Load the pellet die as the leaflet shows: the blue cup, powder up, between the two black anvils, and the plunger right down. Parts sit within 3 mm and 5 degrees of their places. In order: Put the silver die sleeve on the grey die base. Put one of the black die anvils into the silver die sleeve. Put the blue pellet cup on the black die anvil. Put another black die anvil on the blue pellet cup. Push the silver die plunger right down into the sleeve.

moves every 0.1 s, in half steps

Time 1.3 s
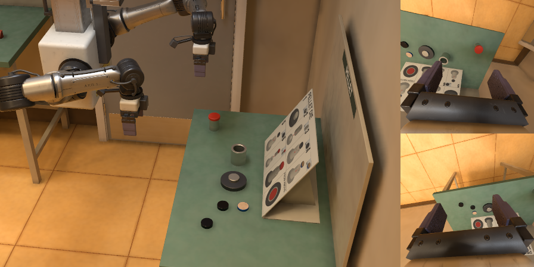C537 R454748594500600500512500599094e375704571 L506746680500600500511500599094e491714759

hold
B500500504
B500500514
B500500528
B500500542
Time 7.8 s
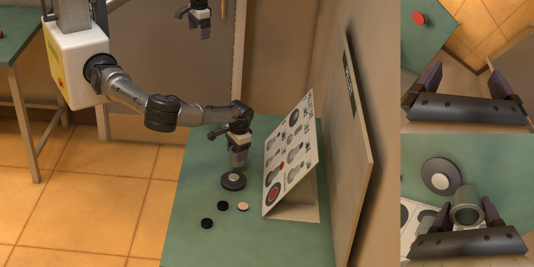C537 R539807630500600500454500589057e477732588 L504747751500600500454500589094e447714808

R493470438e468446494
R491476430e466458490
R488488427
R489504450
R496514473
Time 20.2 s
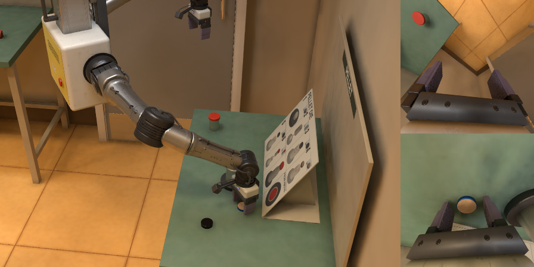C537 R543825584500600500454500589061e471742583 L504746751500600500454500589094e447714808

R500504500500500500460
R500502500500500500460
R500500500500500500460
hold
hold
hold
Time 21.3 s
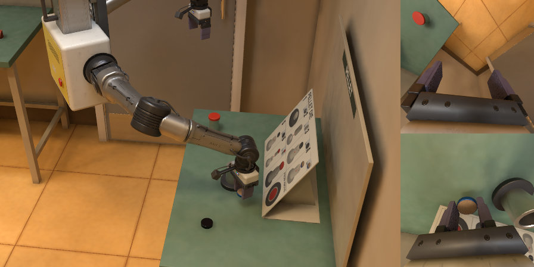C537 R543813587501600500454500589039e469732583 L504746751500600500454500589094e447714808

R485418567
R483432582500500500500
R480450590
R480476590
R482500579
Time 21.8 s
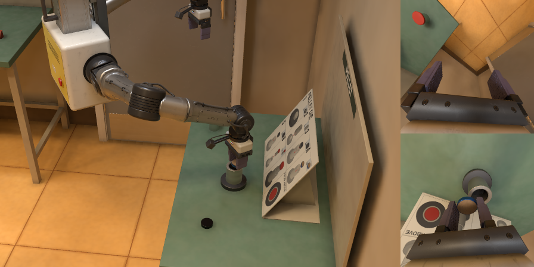C537 R538798610500600500454501589039e466720585 L504746751500600500454500589094e447714808

R488520552
R494526527
R499522509
R502512501
R501504498
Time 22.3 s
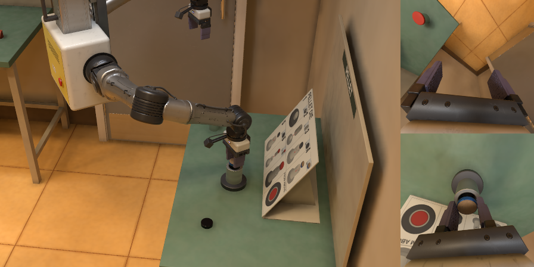C537 R537802615500600500454500589039e468723585 L504746751500600500454500589094e447714808

hold
hold
R499510502
R499518502500502500500
R499520502500512500500
R500514500500524500500
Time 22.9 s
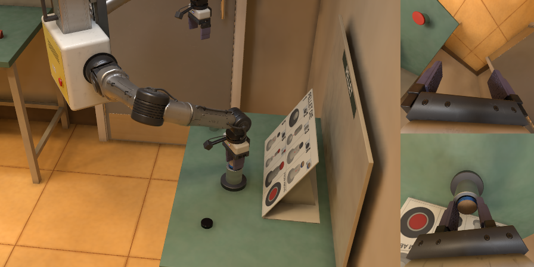C537 R536805615500600500455500589039e468724585 L504746751500600500454500589094e447714808

R501508498500532500500e507498504
R501504498500534500522e506494506
R500504500500524500500
hold
hold
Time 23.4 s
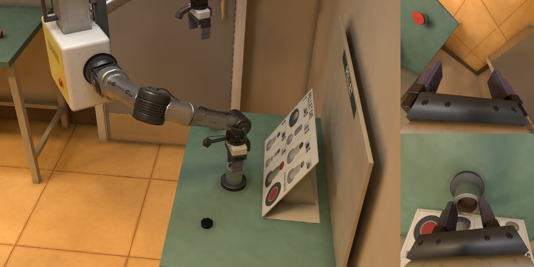C537 R537806615500600500478500598050e469724586 L504746751500600500454500589094e447714808

hold
hold
hold
hold
R495484490
R488470475
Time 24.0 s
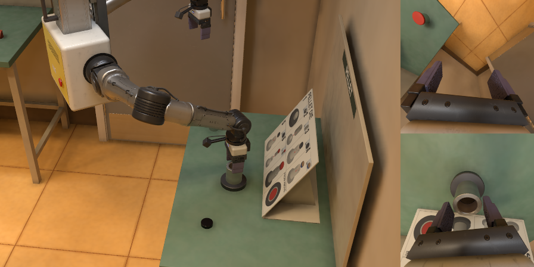C537 R536806615500600500478500597061e469723586 L504746751500600500454500589094e447714808

R474470445
R461484417
R453498403
R453508400
R452516402
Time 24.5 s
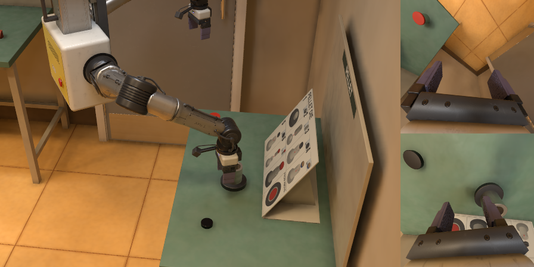C537 R527802594500600500478500597061e458713584 L504746751500600500454500589094e447714808

R452522402
R453530403
R456536407
R461544417
R468546432
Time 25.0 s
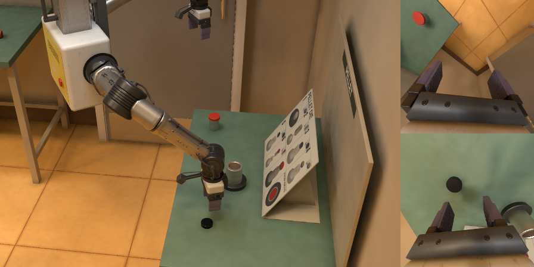C537 R516809572500600500478500597061e451715581 L504746751500600500454500589094e447714808

R479542455
R488532478
R497522493
R499512497
hold
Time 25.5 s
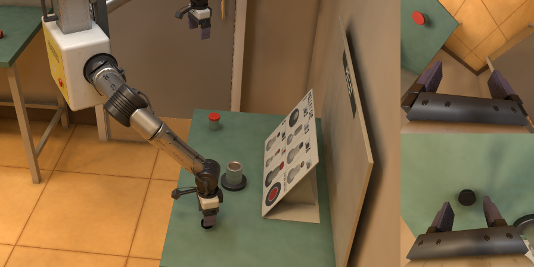C537 R512818563500600500478500597061e451719579 L504746751500600500454500589094e447714808

hold
hold
R502514501
R500528500
R500532500
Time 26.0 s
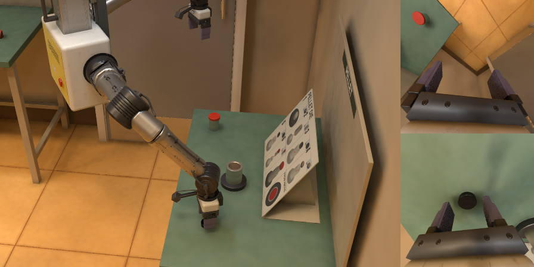C537 R512822563500600500478500597061e452721579 L504746751500600500454500589094e447714808

R500526500500500500460
R500518500500500500460
R500512500500500500460
hold
hold
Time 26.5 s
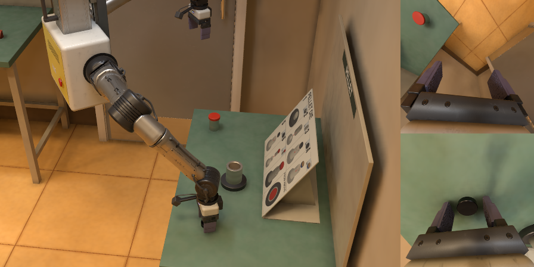C537 R512825563500600500478500597061e454724579 L504746751500600500454500589094e447714808

hold
hold
hold
R500500500500500500460
R500500500500500500460
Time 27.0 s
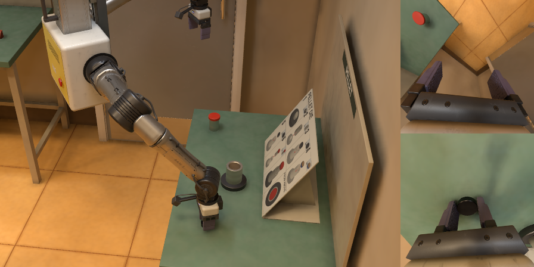C537 R512825563500600500478500597040e454724579 L504746751500600500454500589094e447714808

R500500500500500500490
R500500500500500500490
R500500500500500500490
R502496501
R505482510e501484506
R512464525
R525450550
